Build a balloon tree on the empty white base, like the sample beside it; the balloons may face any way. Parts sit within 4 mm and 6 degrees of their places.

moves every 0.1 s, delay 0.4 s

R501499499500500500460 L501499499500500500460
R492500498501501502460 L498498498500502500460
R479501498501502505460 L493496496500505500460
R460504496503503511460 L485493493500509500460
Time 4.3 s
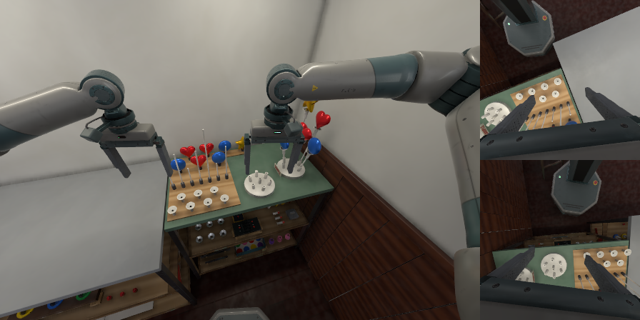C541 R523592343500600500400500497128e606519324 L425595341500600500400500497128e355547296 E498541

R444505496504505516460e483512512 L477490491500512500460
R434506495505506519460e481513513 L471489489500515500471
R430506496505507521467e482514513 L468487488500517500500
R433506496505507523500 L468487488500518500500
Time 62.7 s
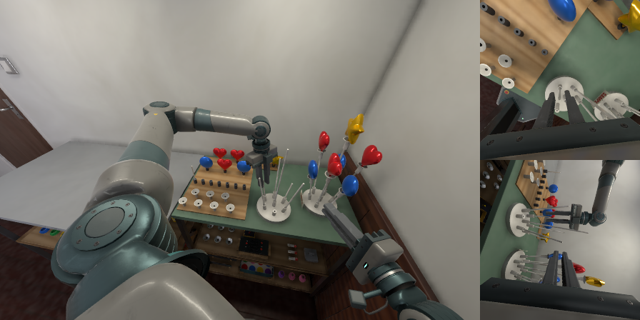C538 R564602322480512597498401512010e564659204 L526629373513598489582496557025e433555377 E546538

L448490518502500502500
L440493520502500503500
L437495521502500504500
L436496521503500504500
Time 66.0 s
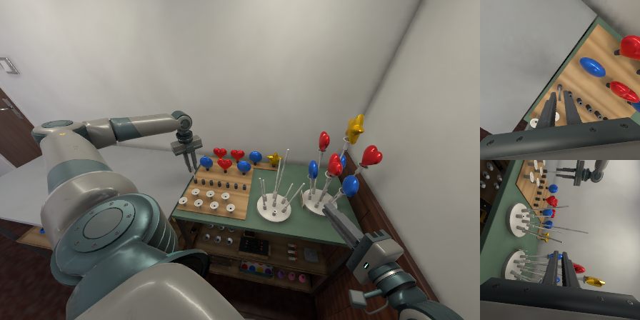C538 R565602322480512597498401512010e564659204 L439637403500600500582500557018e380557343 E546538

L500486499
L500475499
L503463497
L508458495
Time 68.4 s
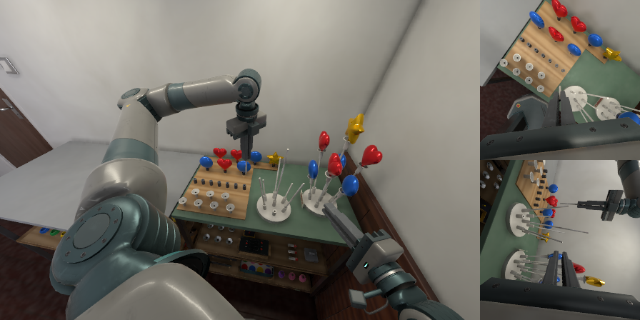C538 R565602322480512597498401512010e564659204 L510594369501599512582492557004e430543375 E546538

L531544462502500499500
L524547466
L515543477501500499500
L508534487
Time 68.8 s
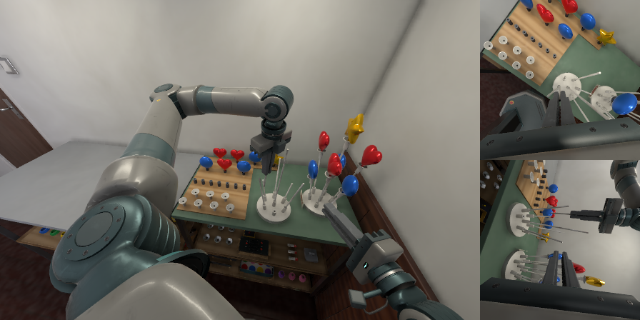C538 R564602322480512597498401512010e563659204 L527603355502599515582490557004e451544379 E546538

L503520495
hold
hold
L500499499
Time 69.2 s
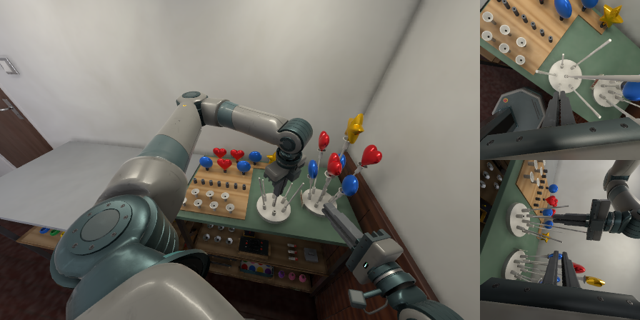C538 R564602322480512597498401512010e563659204 L535619345502599516582489557004e463551380 E546538

hold
hold
hold
L499504500
L499509501
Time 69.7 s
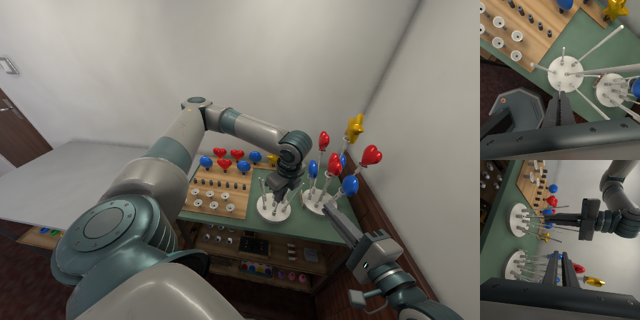C538 R564602322480512597498401512010e563659204 L536622345503599516582488556004e463553380 E546538

L500515501
L500517502
L501519502e500508500
L500518502
L500512501
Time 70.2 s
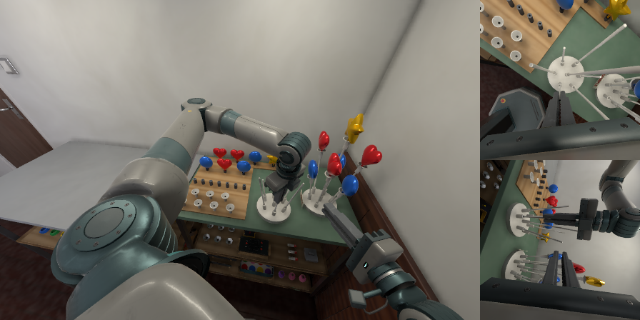C538 R564602322480512597498401512010e563659204 L535625345503599516582488556004e463554380 E546538

L500506500
hold
hold
L500500499500500500540
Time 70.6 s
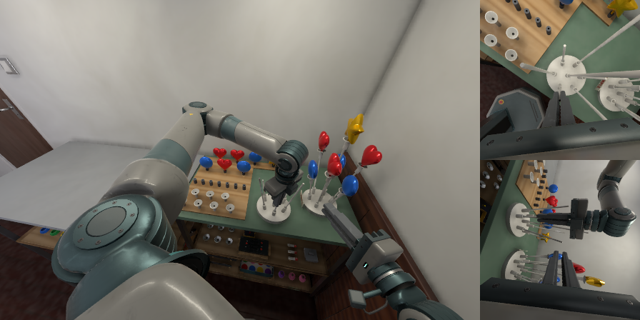C538 R564602322480512597498401512010e563659204 L536632346503599516582488556004e463557380 E546538

L500500499500500500540
L500500499500500500540
hold
hold
hold
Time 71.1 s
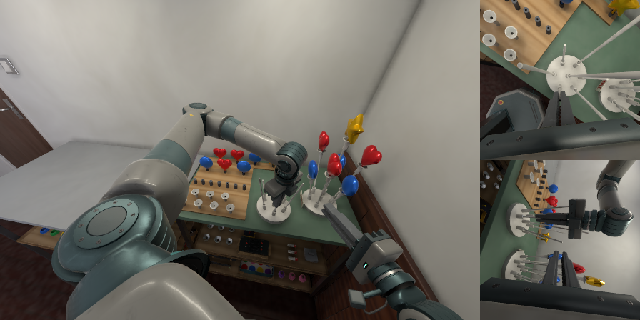C538 R564602322480512597498401512010e563659204 L536632347503599516582488556025e463558380 E546538

L500492497
L500480495
L498464494500499499500
L495450495499496499500
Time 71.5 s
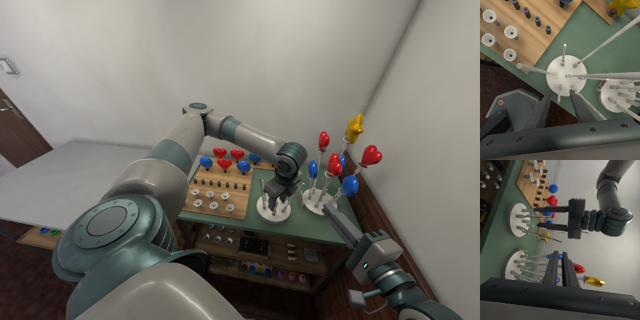C538 R564602322480512597498401512010e563659204 L536632347503599516582488556050e463558380 E546538

L488440499498492498500
L480437504496489497500
L470442510495486496500
L459452517494484496500
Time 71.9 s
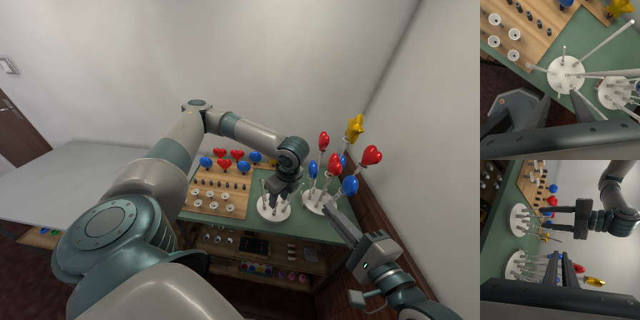C538 R564602322480512597498401512010e563659204 L535623345503599516581488558050e462553380 E546538

L450470521493483496500e427494487
L444490523493482495500
L443511521493481495500
L445528517493481495500
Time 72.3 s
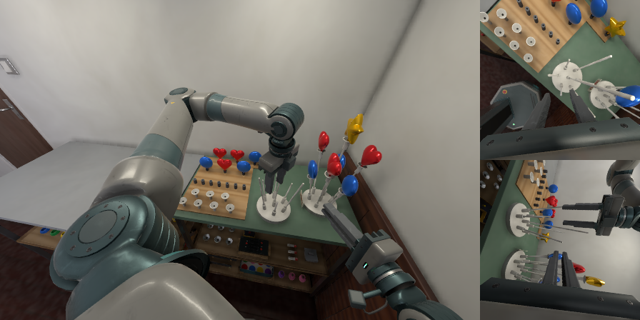C538 R564602322479512597498401512010e563659204 L526603349506599512571488570050e447544379 E546538

L450540512493481495500
L455549507494481495500
L460554502494482495500
L465558498494483496500
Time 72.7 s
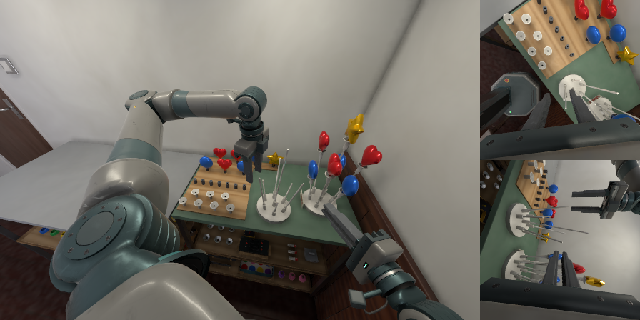C538 R564602322479512597498401512010e564659204 L508604356510599504553491584050e419548372 E546538

L471560495494484496500
L478561492495486496500
L486555492497489497500
L494544493498492498500
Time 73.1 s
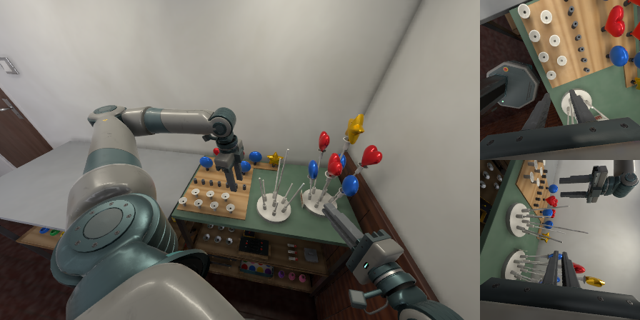C538 R565602322480512597498401512010e564659204 L494622358516599499533496594050e398555360 E546538

L499529496
L501515497
hold
hold
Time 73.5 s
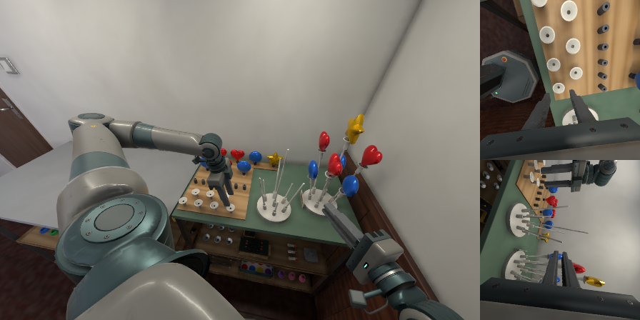C538 R565602322480512597498401512010e564659204 L488641356520598497519499598050e392557355 E546538

hold
hold
L502507499500500500494
L504514498
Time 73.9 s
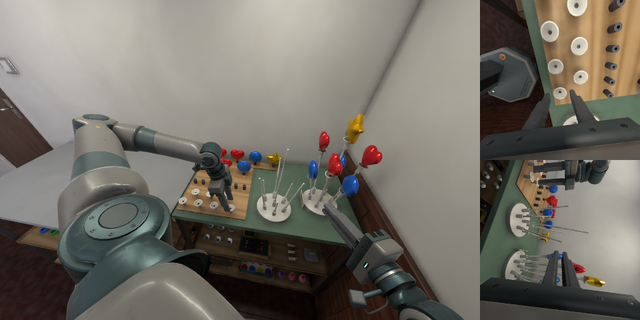C538 R565602322480512597498401512010e564659204 L488646356520598497518500598050e392557356 E546538

L504519498
L504518498
L502512498
hold
hold
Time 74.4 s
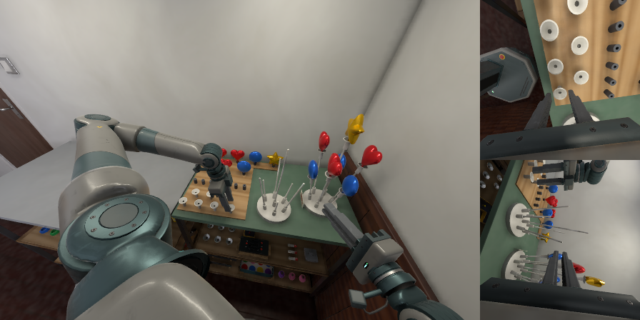C538 R565602322480512597498401512010e564659204 L489649356520598496518500598044e394558357 E546538

hold
L500499499500500500497
L500499499500500500496
hold
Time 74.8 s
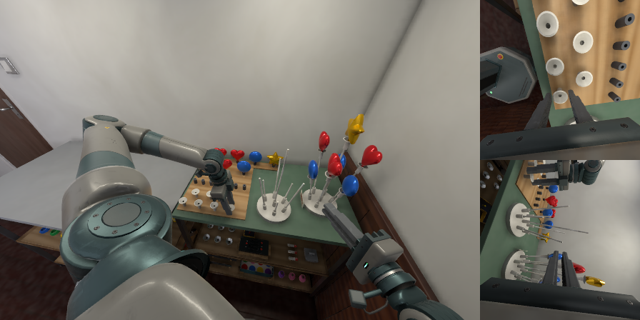C538 R565602322480512597498401512010e564659204 L489653356520598496518500598044e396559358 E546538

hold
hold
L500498499500500500497
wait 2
L500497499
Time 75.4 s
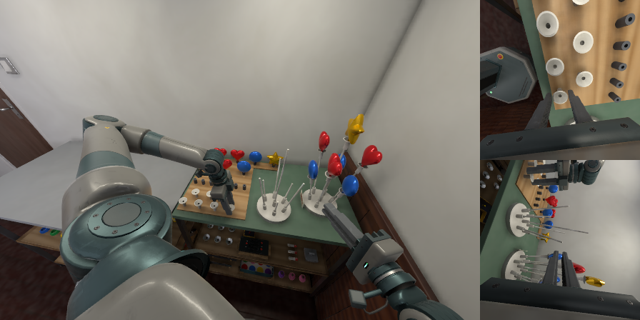C538 R565602322480512597498401512010e564659204 L489653356520598496518500598040e396559358 E546538

L500489499
L502477499
L508464502
L516455505500500501500
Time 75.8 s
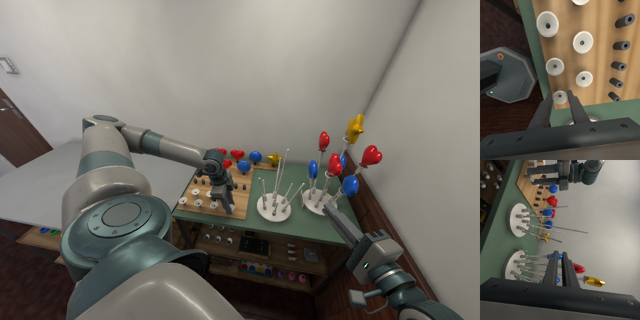C538 R565602322480512597498401512010e564659204 L489653356520598496518500598037e396559358 E546538

L524450510499500502500
Re500500501 L531448513499500503500e530493522
L534448516499500503500e537490525
L535448517499500504500
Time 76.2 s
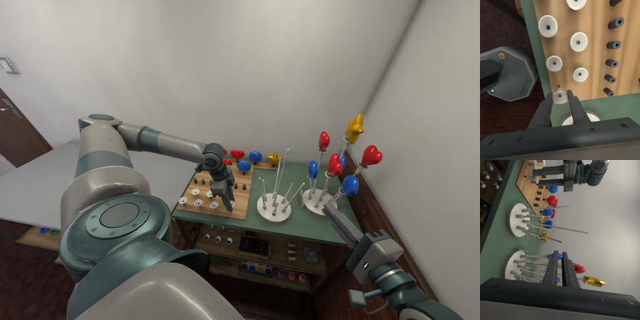C538 R565602322480512597498401512010e564659204 L491643357520598496517500598037e396558358 E546538

L536449518499500504500
L537450518499500504500
L539453519499500504500
L541455519499500504500
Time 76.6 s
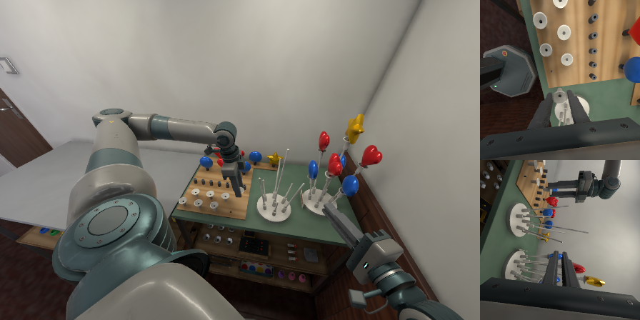C538 R565602322480512597498401512010e564659204 L502626362516599495517502598037e406555365 E546538

L543457520499500504500e553479518
L546460519499500503500
L550466518499500503500
L554473514499500504500
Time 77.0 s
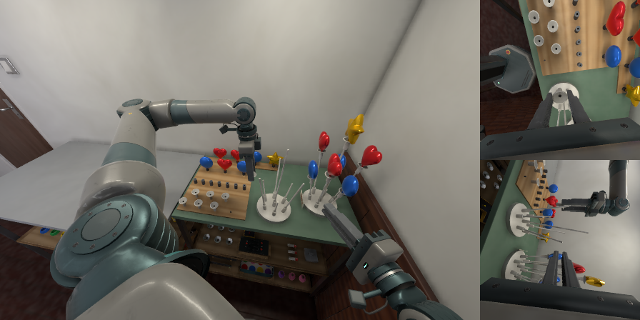C538 R565603322480512597498401512010e564659204 L515609369511599493517505598037e423550373 E546538

L558487508500500504500
L560501500500500504500
L556517491500500503500
L550529483500500502500
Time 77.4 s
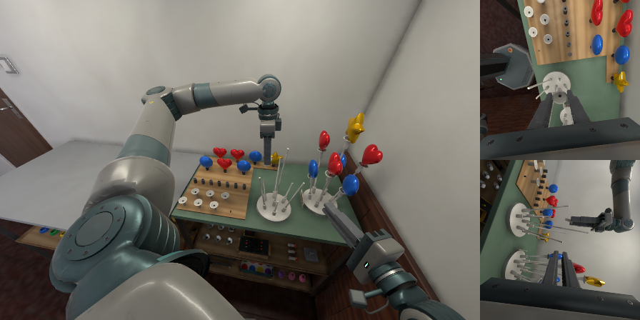C538 R565601322480512597498401512010e564659205 L532596376507599491517508598037e443543378 E546538

L539539480500500502500e541515500
L527544480e533516499
Re500498499 L515540485500500501500
L505532490
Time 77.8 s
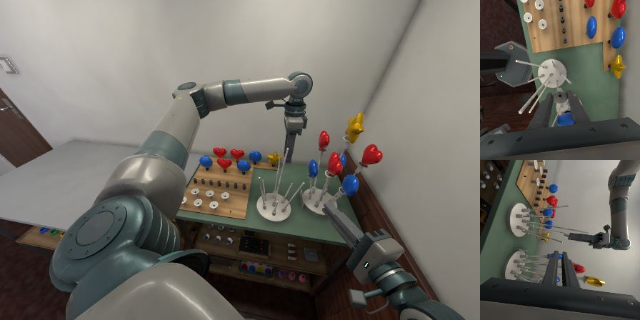C538 R564602322480512597498401512010e563659204 L551600374502599490517509598037e465543380 E546538

L500518495
hold
hold
hold
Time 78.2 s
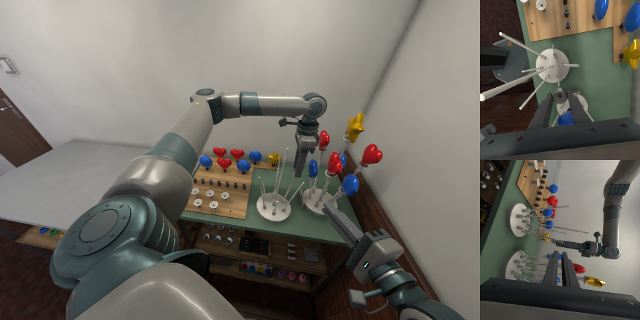C538 R564602322480512597498401512010e563659204 L558614369500600490517510598037e473547379 E546538

L499502498499499500500
L498506498
L497508498
L497509498499500500500
L497509498
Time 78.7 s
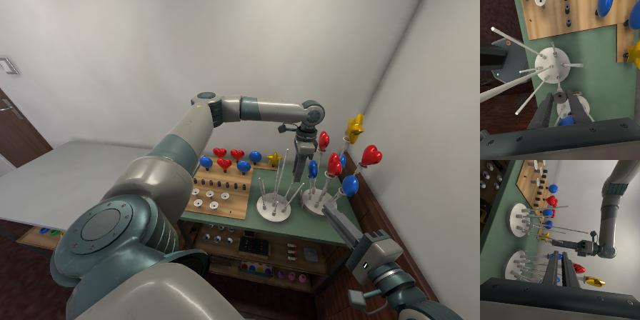C538 R564602322480512597498401512010e563659204 L558617369501600490517510598037e472549380 E546538

L498510498
L499507498
L499504498
hold
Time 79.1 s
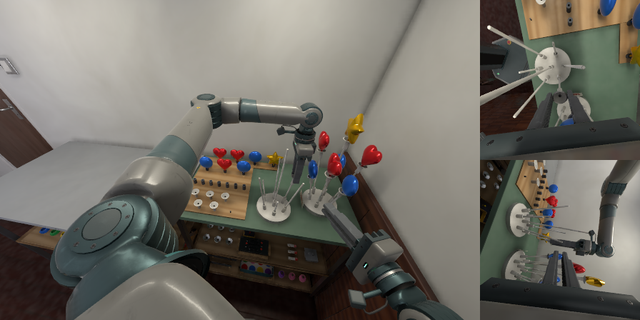C538 R564602322480512597498401512010e563659204 L557620368501599489516511598037e471551380 E546538

hold
hold
L500499498500500500517
hold
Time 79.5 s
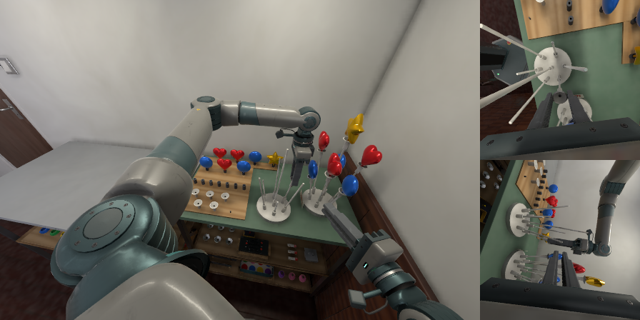C538 R564602322480512597498401512010e563659204 L556622368501599488516511598037e471552380 E546538

hold
hold
L500497499
L500487500
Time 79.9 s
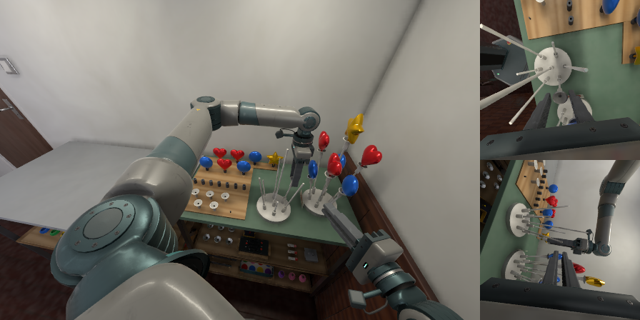C538 R564602322480512597498401512010e563659204 L556623368501599488516512598054e471552380 E546538

L499474503501501500500
L495458510501504500500
L489449518501507500500
L478447526501510500500
L467453529502512500500
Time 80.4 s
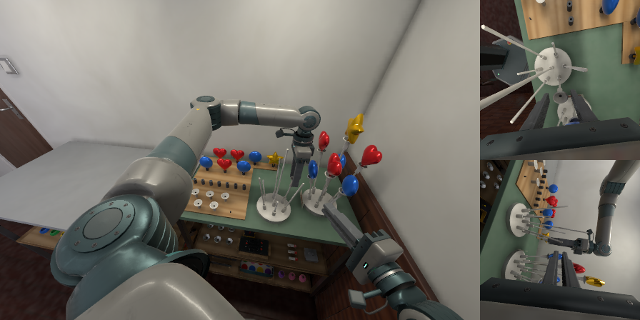C538 R564602322480512597498401512010e563659204 L556619368501599488516512598054e471551380 E546538

L454467525502514500500
L444484518503515499500e451496499
L438503508503516499500e442503497
L437517501503516499500
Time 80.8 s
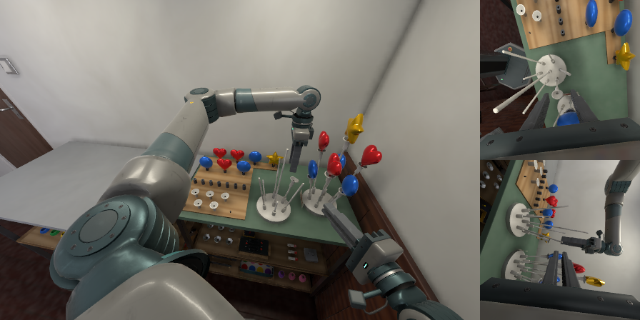C538 R564602322480512597498401512010e563659204 L550603377500599490526510596054e465544380 E546538

L439527494502517500500
L441533492502517500500
L444537490502517500500
L446540489502517500500
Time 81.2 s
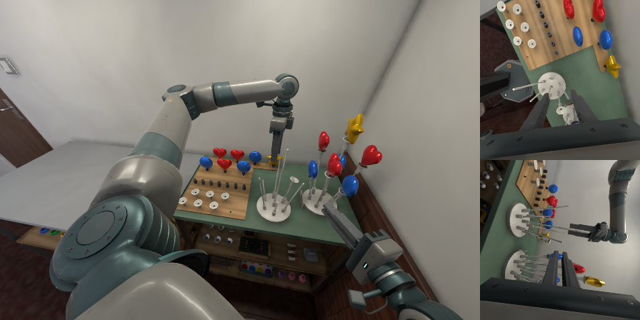C538 R564602322479512597498401512010e563659204 L531601381500600493544506590054e447544379 E546538

L447541488502517500500
L448543487502516500500
L450544487502515499500
L452546487502514499500
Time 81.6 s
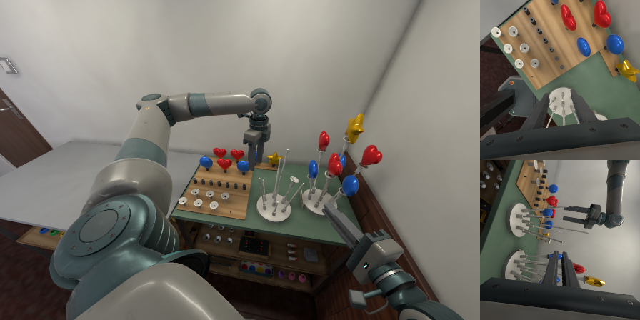C538 R564602322479512597498401512010e564659204 L511614379500600496561504579054e427551375 E546538

L455546488502513500500
L459545489502511500500
L470540491501508500500
L482532494501505500500
